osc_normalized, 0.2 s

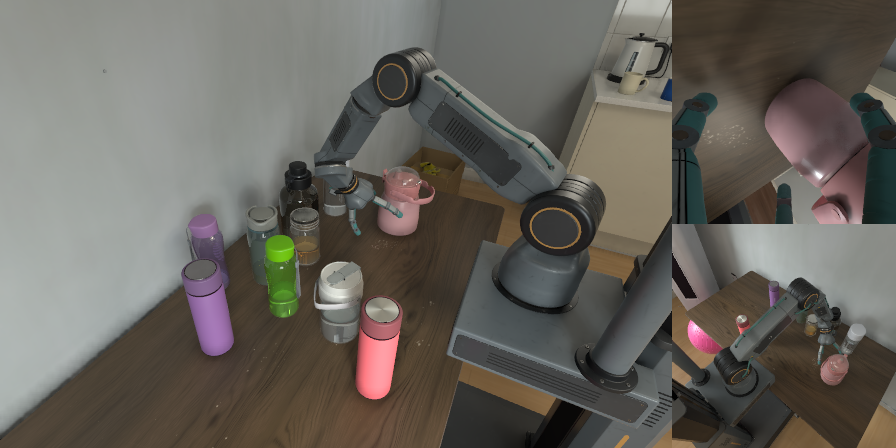R 497 -239 825, -36 -52 -77, -44 -64 63, 142, tips 0 -81 147, 69 40 147, -70 41 147. Camera 168 716 1477, 36 -74 -57, -89 -45 2

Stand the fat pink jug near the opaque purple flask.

[-0.007, -0.008, -0.011, 0.000, 0.002, 0.012, -1.00, 0.000, 0.000, 0.000, 0.000, 0.000, 0.000, 0.000, 0.000, 0.000]
